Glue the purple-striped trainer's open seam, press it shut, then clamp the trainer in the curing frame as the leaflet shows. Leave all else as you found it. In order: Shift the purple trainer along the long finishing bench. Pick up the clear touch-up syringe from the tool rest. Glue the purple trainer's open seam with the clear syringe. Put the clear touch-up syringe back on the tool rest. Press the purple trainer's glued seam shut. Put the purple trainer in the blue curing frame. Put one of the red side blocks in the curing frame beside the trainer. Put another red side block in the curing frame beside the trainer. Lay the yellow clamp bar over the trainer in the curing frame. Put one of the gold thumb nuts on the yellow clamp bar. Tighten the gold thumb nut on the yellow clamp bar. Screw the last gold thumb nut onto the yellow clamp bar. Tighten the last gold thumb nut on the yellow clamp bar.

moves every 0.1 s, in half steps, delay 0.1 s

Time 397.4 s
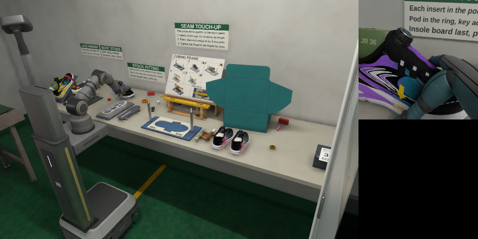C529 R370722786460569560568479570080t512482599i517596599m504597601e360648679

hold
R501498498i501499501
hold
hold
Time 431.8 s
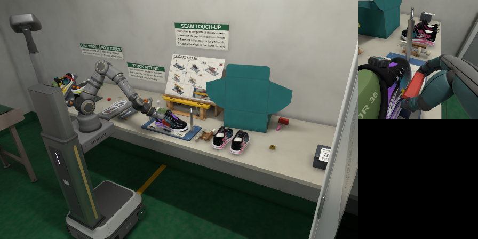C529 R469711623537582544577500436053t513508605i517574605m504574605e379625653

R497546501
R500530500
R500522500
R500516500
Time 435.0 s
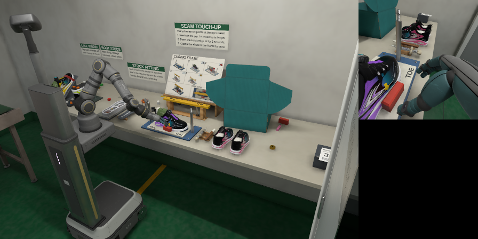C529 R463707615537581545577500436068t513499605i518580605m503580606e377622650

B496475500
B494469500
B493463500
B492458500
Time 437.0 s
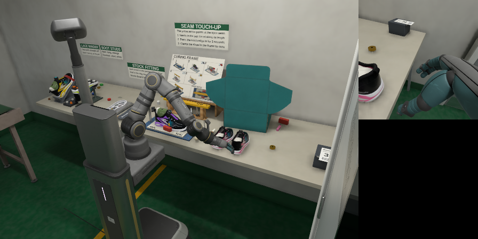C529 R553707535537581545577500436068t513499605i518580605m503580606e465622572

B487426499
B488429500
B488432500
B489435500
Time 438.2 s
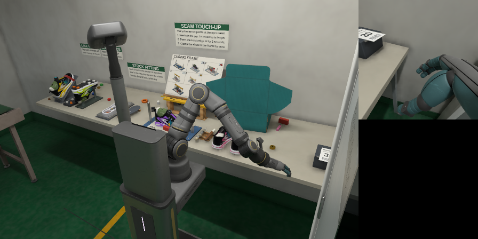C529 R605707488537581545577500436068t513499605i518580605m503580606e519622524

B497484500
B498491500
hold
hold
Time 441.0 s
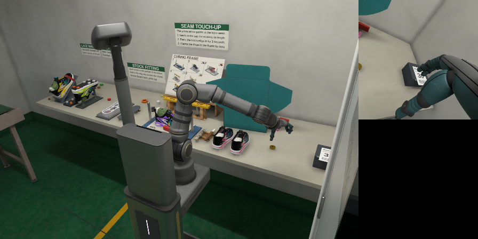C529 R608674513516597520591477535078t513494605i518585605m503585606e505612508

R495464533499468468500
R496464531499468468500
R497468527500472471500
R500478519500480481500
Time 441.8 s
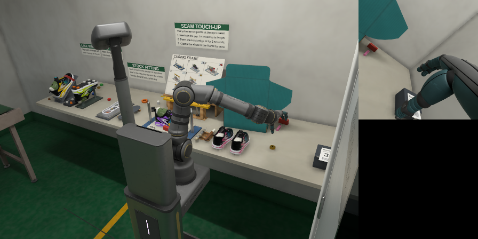C529 R608666520533591526571458556078t513494605i518585605m503585606e501611502

hold
B503494500
B508483500
R504502501500500500500 B515469500
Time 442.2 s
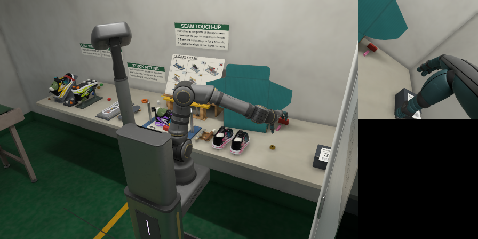C529 R608665520533591526571458556078t513494605i518585605m503585606e502611502

B521458500
B525449500
B528442500
B529439500
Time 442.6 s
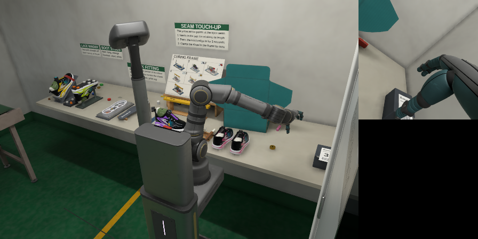C529 R624666518533591526571458556078t513494605i518585605m503585606e519611501

B530439500
B528442500
B525448500
B521457500
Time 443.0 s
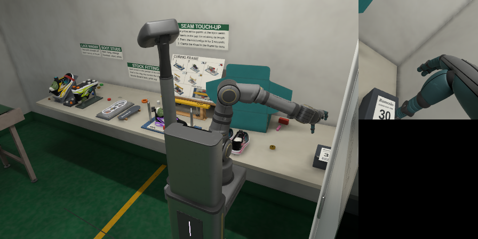C529 R651666515533591526571458556078t513494605i518585605m503585606e545611498

B516468500
B510480500
hold
hold
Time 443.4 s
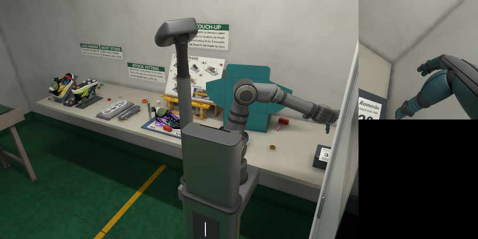C529 R668666514533591526571458556078t513494605i518585605m503585606e561611496

B500500500
B501498500
B502496500
B502495500
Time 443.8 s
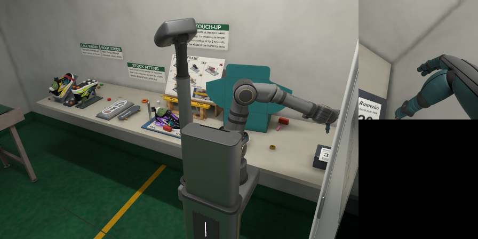C529 R667666514533591526571458556078t513494605i518585605m503585606e561611496

B503494500
B503493500
B504493500
B504492500
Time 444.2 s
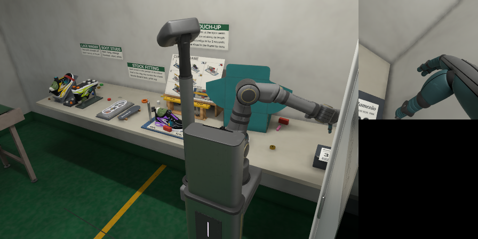C529 R670666514533591526571458556078t513494605i518585605m503585606e564611496

B504492500
B504491500
B505490500
B505489500
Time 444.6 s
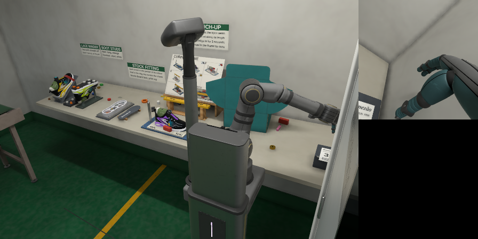C529 R674666513533591526571458556078t513494605i518585605m503585606e567611495

B505489500
B505490500
B505490500
B505490500
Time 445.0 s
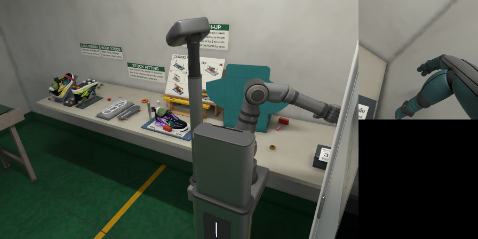C529 R678666513533591526571458556078t513494605i518585605m503585606e572611495

B505489500
B505490500
B505490500
B505491500
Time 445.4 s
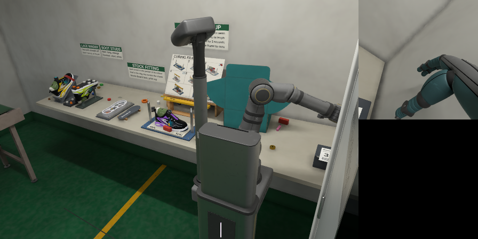C529 R683666512533591526571458556078t513494605i518585605m503585606e576611494

B504491500
B504491500
B504492500
B504493500
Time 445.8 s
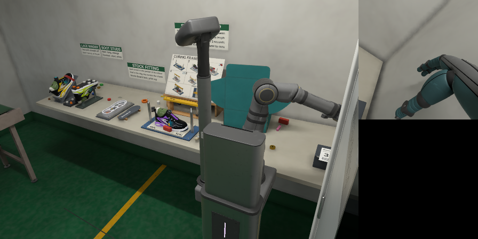C529 R687666512533591526571458556078t513494605i518585605m503585606e580611494

B503494500
B502495500
B502496500
B501497500
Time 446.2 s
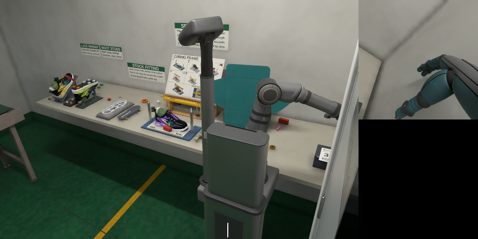C529 R689666511533591526571458556078t513494605i518585605m503585606e583611494

B501497500
hold
hold
hold
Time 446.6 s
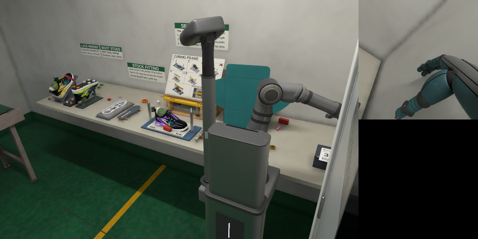C529 R690666511533591526571458556078t513494605i518585605m503585606e584611493

B501499500
B502497500
B502496500
B502496500
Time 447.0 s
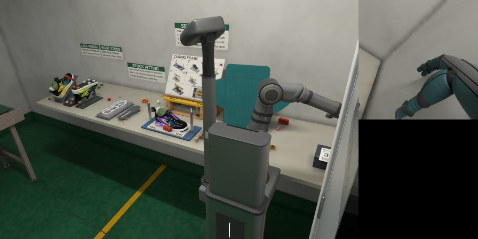C529 R691666511533591526571458556078t513494605i518585605m503585606e585611493

B502496500
B503495500
B502495500
B502495500
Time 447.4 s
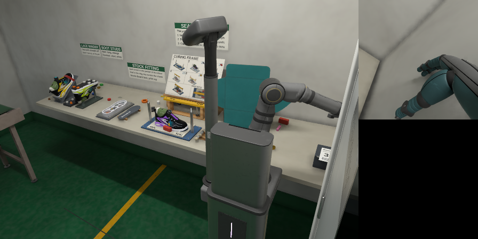C529 R693666511533591526571458556078t513494605i518585605m503585606e587611493

B502496500
B502496500
hold
B501498500
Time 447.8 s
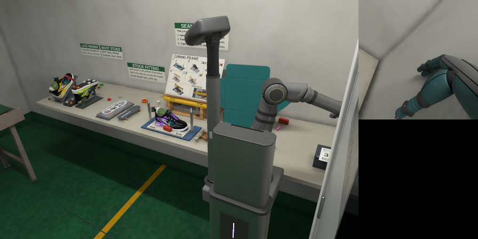C529 R695666511533591526571458556078t513494605i518585605m503585606e589611493

hold
hold
hold
hold
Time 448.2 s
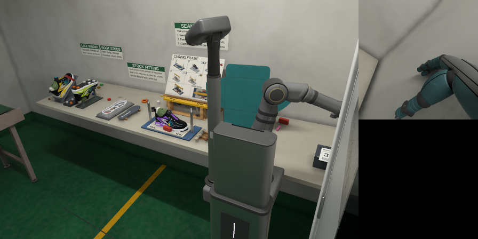C529 R695666511533591526571458556078t513494605i518585605m504585606e589611493

Rm499500499
hold
hold
hold
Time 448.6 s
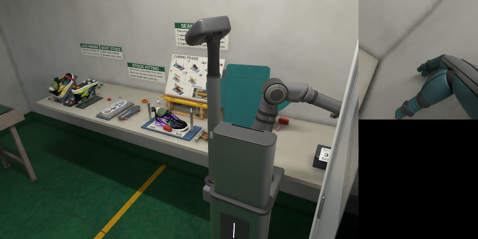C529 R695666511533591526571458556078t513494605i518585605m504584605e589611493

hold
hold
hold
hold
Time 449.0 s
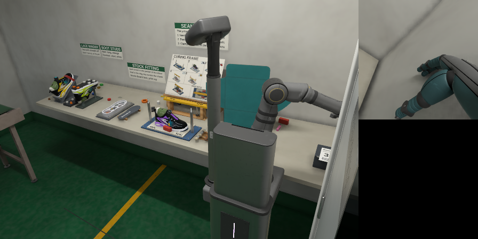C529 R695666511533591526571458556078t513494605i518585605m504584605e589611493

Rm499501500
hold
hold
hold
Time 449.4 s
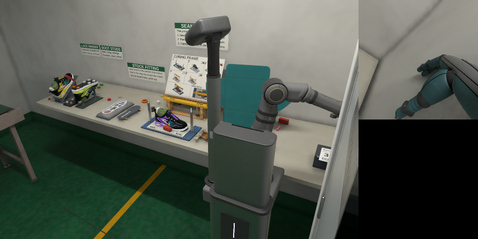C529 R695666511533591526571458556078t513494605i518585605m503584605e589611493

Rm500501501
hold
hold
R465506527499498502500m499501500
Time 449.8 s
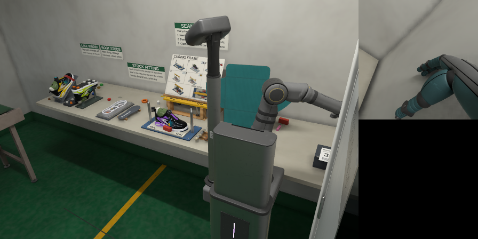C529 R695666511533591526571458556079t513494605i518585605m504585606e589611493

R432510556496494502500
R420512589489484502500m500500499
R436510604482472502500
R461512613476464503500
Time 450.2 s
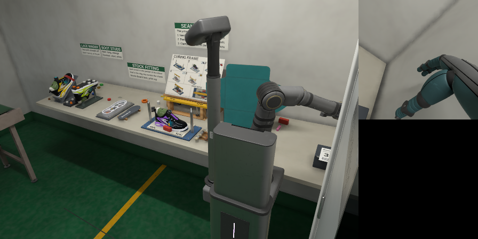C529 R686667520531592525569460560079t513494605i518585605m503585605e582610482

R476512616475458505500
R480512614475458505500
R480512614474456502500
R480512614477456499500
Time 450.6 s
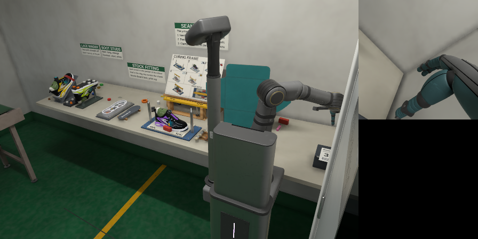C529 R681669538524595518554471579079t513494605i518585605m503585605e584610488

R480512614478456497500
R482512615479456496500
R480512614479456496500
R479514615481454492500
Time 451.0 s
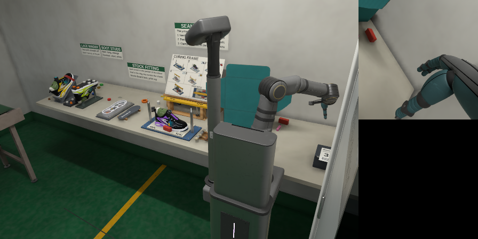C529 R678671557522597511532483593079t513494605i518585605m503585605e589611500

R479514615484454492500
R478514617488454490500
R478512617491454489500
R478512617492452487500
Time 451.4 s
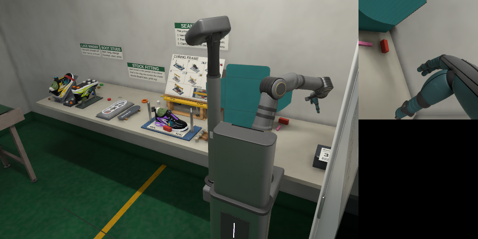C529 R674673575524597507506491599079t513494605i518585605m503585605e594615512

R477514614494452487500
R477514614497452486500
R477514614502452487500
R479514615504452486500
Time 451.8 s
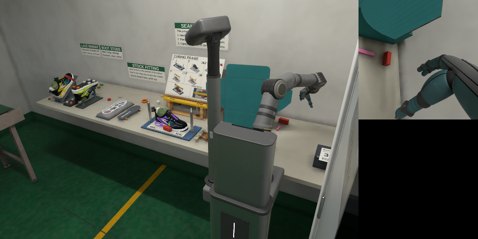C529 R671675595529595511478496598079t513494605i518585605m503585605e599621522

R479518611508454488500
R481530598509454489500
R486546579511454491500
R490568556515454491500
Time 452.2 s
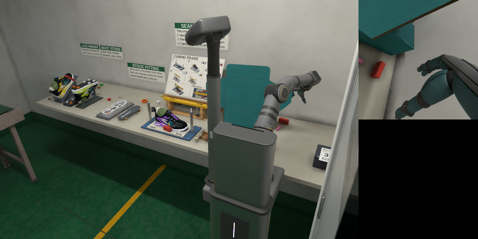C529 R667679613531592522453495588079t513494605i518585605m503585605e605631531

R497586534517454492500
R498602513519454493500
R501610503521454494500
R501610498519458496500
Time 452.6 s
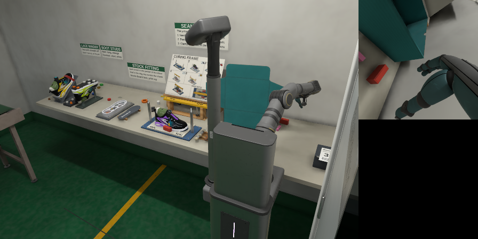C529 R666691619528589536434491574079t513494605i518585605m503585605e613641535

R502600497517462497500
R502580497514470497500
R502562497509476497500
R502538497507486497500
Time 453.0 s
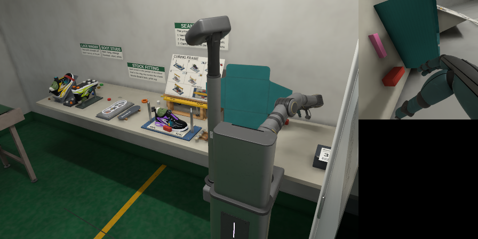C529 R666707619520584550419486556079t513494605i518585605m503585605e620652536

hold
hold
hold
hold
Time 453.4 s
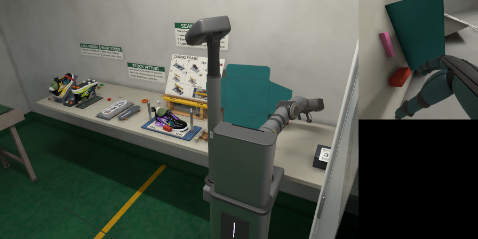C529 R666712619518582554415486551079t513494605i518585605m503585605e622656536

hold
hold
hold
R501498498
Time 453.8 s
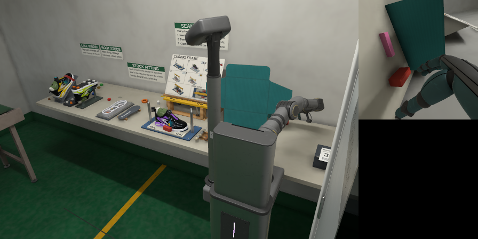C529 R666712619518582554415486551079t513494605i518585605m503585605e622656536

hold
hold
R487506516500506500500
R472512534500512500500
